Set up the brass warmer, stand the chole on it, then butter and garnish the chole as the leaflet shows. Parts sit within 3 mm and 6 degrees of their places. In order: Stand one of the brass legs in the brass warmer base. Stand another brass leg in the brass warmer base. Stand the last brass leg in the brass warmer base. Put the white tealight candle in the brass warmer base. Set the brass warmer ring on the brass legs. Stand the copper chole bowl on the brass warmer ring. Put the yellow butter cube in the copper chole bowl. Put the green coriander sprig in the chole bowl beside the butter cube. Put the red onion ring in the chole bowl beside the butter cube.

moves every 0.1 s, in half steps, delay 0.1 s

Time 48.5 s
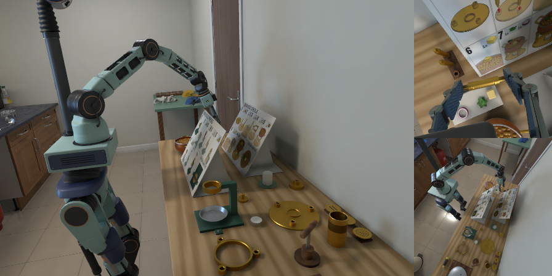C519 R513597619537593501499501400081e433492559

R524460407501516503500
R527476399501516503500
R527490399498516503500
R527498399499516502500
R527502399499516502500
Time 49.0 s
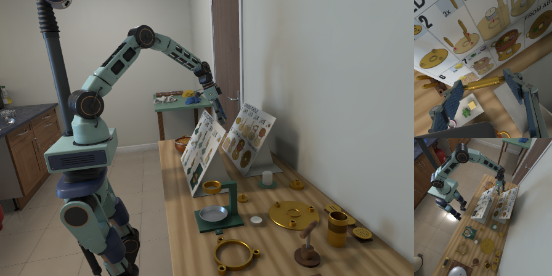C519 R520589590534594495482501402081e434482547

R528504397499518502500
R529508398499518502500
R529508398499516502500
R529506398499516502500
R531504399498516499500
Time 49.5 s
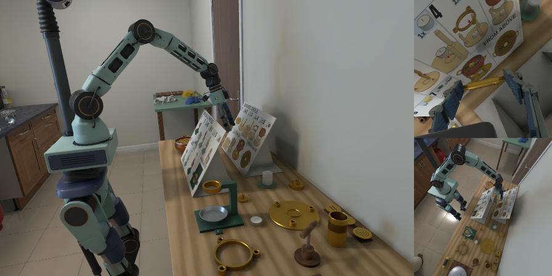C519 R527591564532594490468501405081e437480537

R533502401498516499500
R536500400498516499500
R537500401500516500500
R539500402500516500500
R539496402498516499500
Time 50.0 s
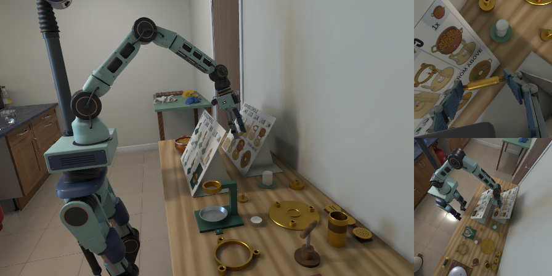C519 R537591534530594484452500412081e443480528

R542496404498516499500e527514460
R545492403498516499500
R547492404498516499500
R548498407499516497500
R548510410499516497500
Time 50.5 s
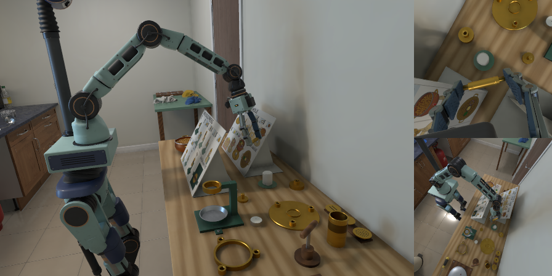C519 R548590510527594479441499419081e451486518

R547530412499516497500
R544550421498516496500
R533568438498514496500
R524578456498514496500
R517580468498514496500
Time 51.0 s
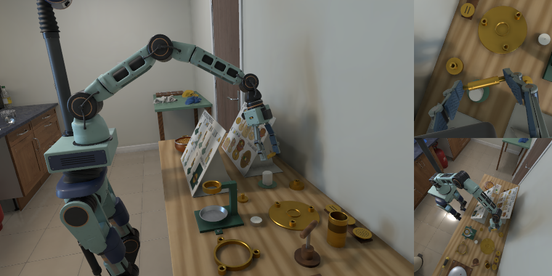C519 R559603489525593474429499429081e462502511

R512578481499512497500
R506570490499510497500
R503558495498508499500
R500550500498506499500
R500542500
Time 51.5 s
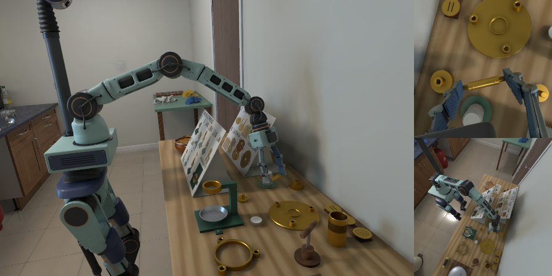C519 R561623485523593470422499437081e468516513

R500526500
R500510500
R500500500
hold
hold
R500508500
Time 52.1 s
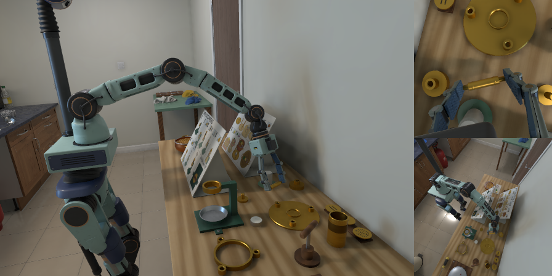C519 R561627485524593470422500437081e469518513

R500520500
R500530500
R498532499502500501500
R500528500
R501522498
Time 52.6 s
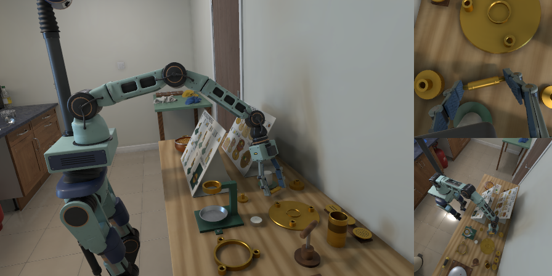C519 R561635485523593471422500437081e470523512

R500514500
hold
hold
R499504502500500500512
hold
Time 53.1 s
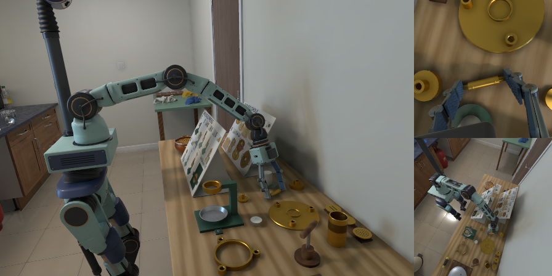C519 R561635485523593471422500437081e470524512

hold
hold
R498492499
R497464498
R496442495503502499500
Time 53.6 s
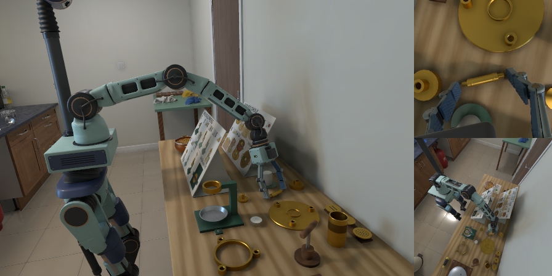C519 R561633485523593471422500437093e470522513

R495452497510514495500
R493480496518524490500
R496494500521528489500
R496492500521528489500
R496492500522528490500
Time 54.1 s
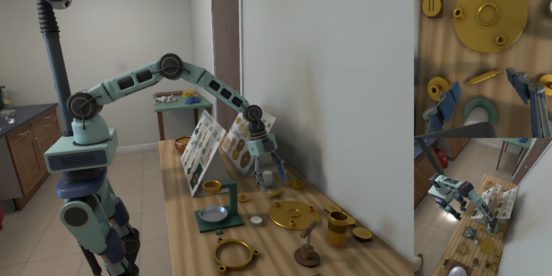C519 R560626484526594480412515455093e467513508

R497492498524530491500
R499492497524530491500
R500492500523528493500
R498492499523528493500
R498494499523528493500
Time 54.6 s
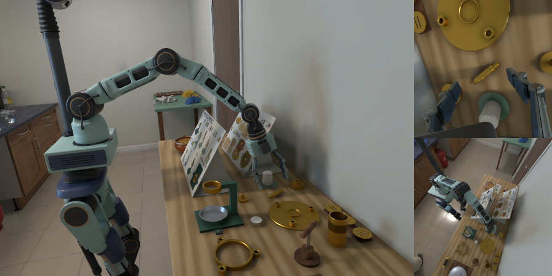C519 R559624484530595493405529486093e466508501

R498492499522528495500
R500492500524530496500
R501492498525530497500
R499492497525528497500
R501492498524528499500
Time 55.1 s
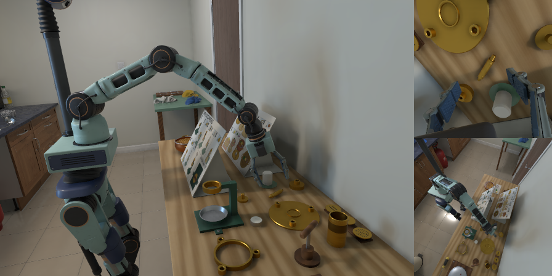C519 R559622483534594505408533520093e464505493

R500492500524528499500
R501492498524528499500e492496463
R501492498526528500500
R501490498525526501500
R503492499525526501500
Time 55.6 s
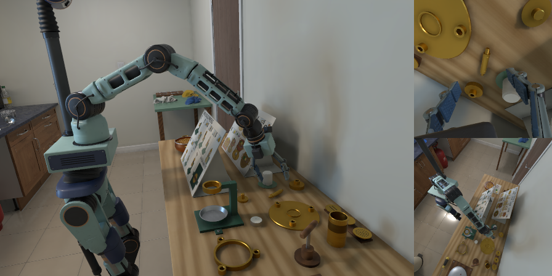C519 R559619483538591517417525551093e462505485

R503492499527526502500
R500494496526524504500
R501494498521522504500
R501498498520520503500
R500502500517518503500
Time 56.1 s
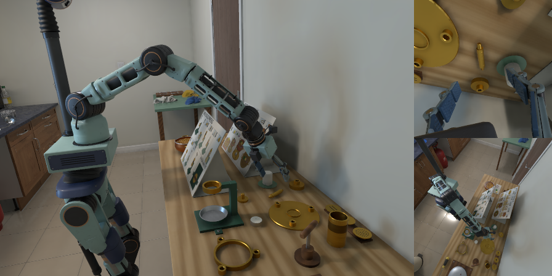C519 R560618483541587528431509572093e461506478

R501504498514514504500
R501504503512512503500
R500504500511510502500
hold
hold
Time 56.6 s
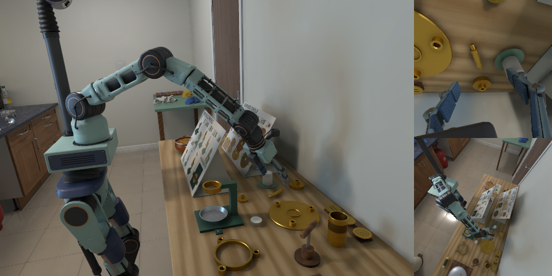C519 R560619482542585532439500579093e461508476

hold
hold
R502516497500500500460
R506534494500498500460
R505544496500498500460
R504544498500500500460
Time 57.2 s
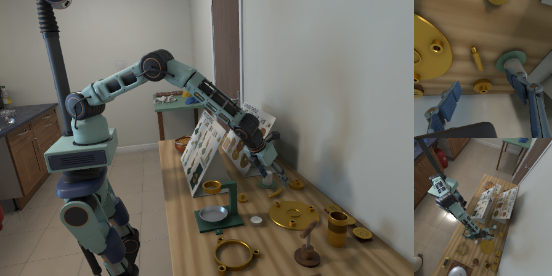C519 R560625482541585533438500578073e462513475

R501540498500500500460
R500540500500500500473
R500532500
R500526500
hold
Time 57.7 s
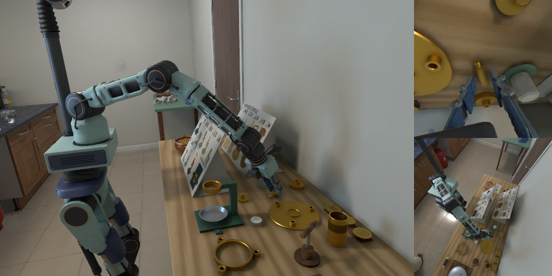C519 R561634482541585533438500578032e464520474

R500504500
R500500500
hold
R500500500500500500468
hold
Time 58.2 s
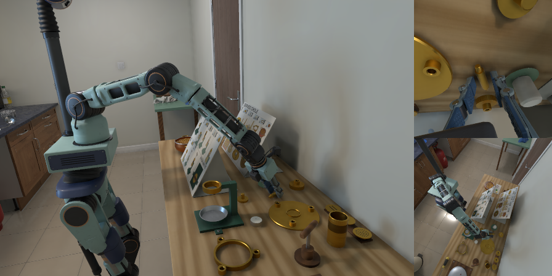C519 R561635482541585533438500579031e464520473

hold
hold
hold
hold
R500496500
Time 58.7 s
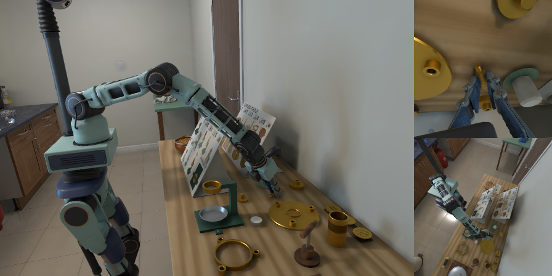C519 R561635482541585533438500579015e464520473

R500470500
R501444498498498499500
R502446497493488493500
R502466497490478487500
R504480498487474483500
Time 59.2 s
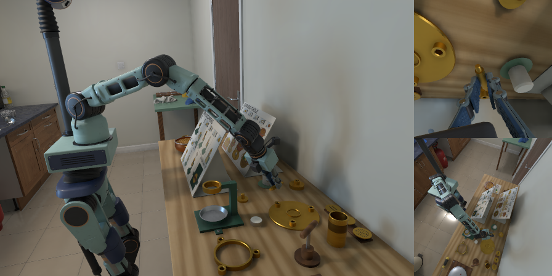C519 R561625481543584532432507573014e462513473

R505482496485472482500
R505482496484472481500
R505484491483472482500
R506486494483472482500
R509486494483472482500
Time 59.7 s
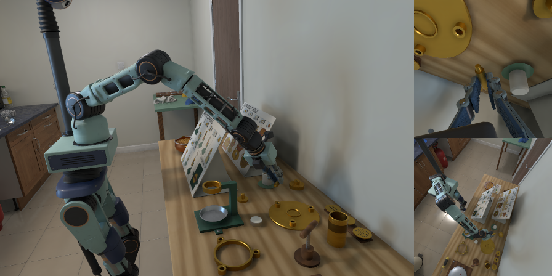C519 R563620480549581531418532547014e459510468

R507486493483472482500
R508486491483474482500
R508486491484474481500
R509488489481472481500
R509490489481474481500
